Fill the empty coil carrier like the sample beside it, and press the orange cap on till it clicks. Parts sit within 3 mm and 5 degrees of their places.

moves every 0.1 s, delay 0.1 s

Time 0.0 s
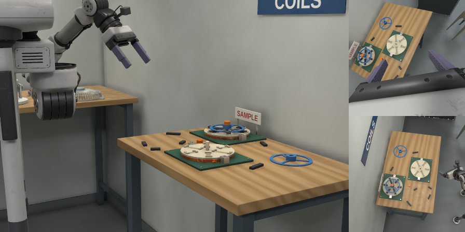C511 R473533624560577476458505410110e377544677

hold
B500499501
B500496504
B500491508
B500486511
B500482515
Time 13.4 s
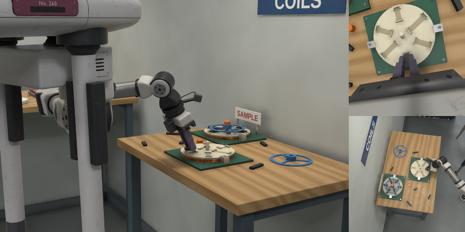C511 R513601623538590521549500413012e403564625

R502501502
R502503501
R501505500
R501505500501500500500
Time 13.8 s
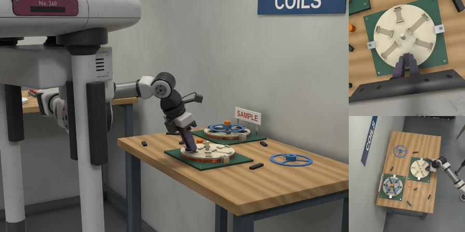C511 R514602623538590522550500414012e404564625

R500504500
hold
R500501500
hold
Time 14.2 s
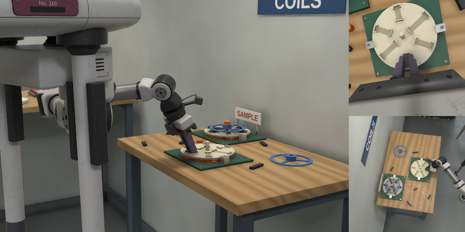C511 R514603623538590523550500414012e404564625

hold
R500500500500500500515
hold
hold
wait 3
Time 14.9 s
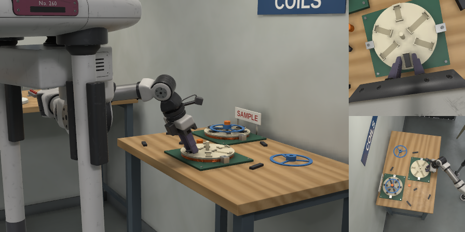C511 R514603623538590523550500414027e404564625

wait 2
R499494501
R497488503500499500508
R489487512500493499500
R481490521500486499500
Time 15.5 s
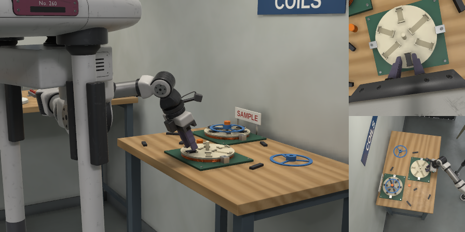C511 R512600625538590524553500415034e402563624

R474494527501480499500
R472496529502476499500
R472498529502474499500
R471499530502474499500
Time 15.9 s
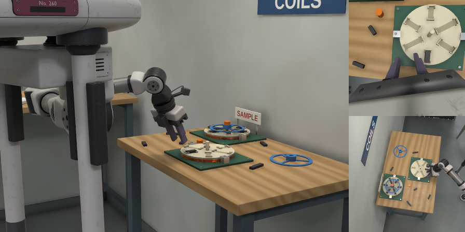C511 R501597637529588537578500437035e395561620

R471501530502474499500
R471502529502474499500e493502494
R471503529502474499500
R471504529502474500500
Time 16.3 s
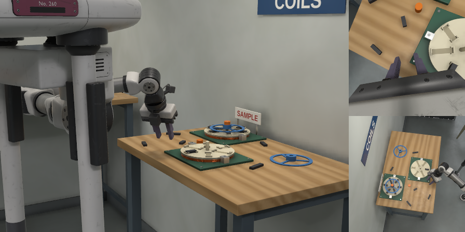C511 R489598649515587547596500471035e391561617

R471505529502474500500
R472506528502474500500
R473507526502476500500
R475507524502479501500
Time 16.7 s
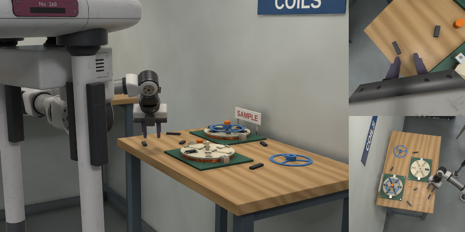C511 R477601661497585552600500507035e390561616

R480506519501484501500
R486505514501488500500
R492505507
R497505502500498500500
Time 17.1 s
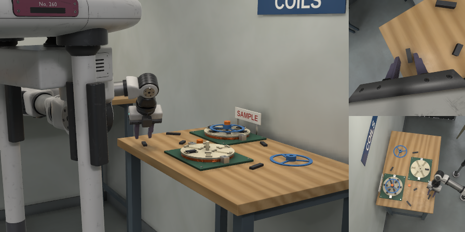C511 R470603667487585551597500525035e390562616

R500503500
hold
hold
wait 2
R503502506500501500500
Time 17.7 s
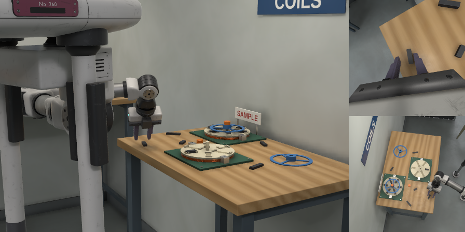C511 R470604667487585551597500526035e390562616

R505504511500503500500
R504507508
R502509503
R501510500
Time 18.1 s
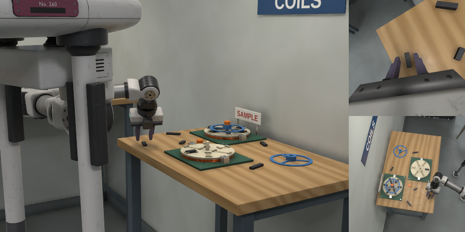C511 R472606670488585551597500523035e391563617

R500509500
hold
hold
R500500500500500500464
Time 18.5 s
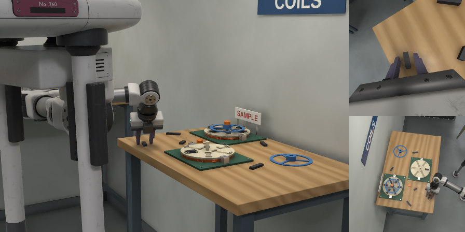C511 R472609670488585552597500523035e391564617

hold
hold
hold
hold
hold
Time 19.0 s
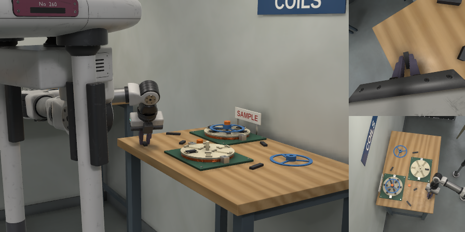C511 R472609670488585552597500523013e391564617

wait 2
R501494499
R505488496
R514486487500502500500
R524488477500503500500
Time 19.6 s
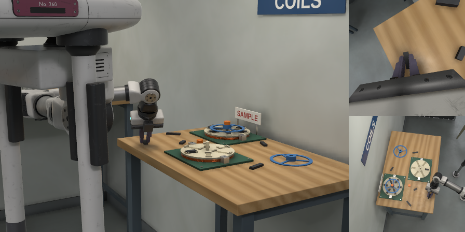C511 R473606669488585552597500523012e393563618

R531489470500503501500e520484515
R534490467500504501500e526471516
R535491465500504500500e529463515
R536492465500504500500e530467514
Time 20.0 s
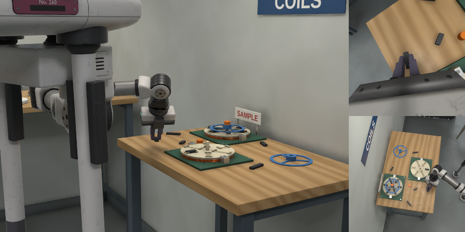C511 R486601656490584553598500517012e403552625

R536493465499505500500e535465512
R536495465499505500500e538475512
R536494465500504500500e541475511
R536496465500504500500e545475508
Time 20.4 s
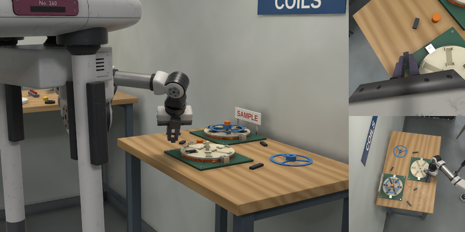C511 R502598641494585553599500511012e419540630

R537497465499504500500
R536499465499504500500
R534501468500504500500
R531502471500504500500
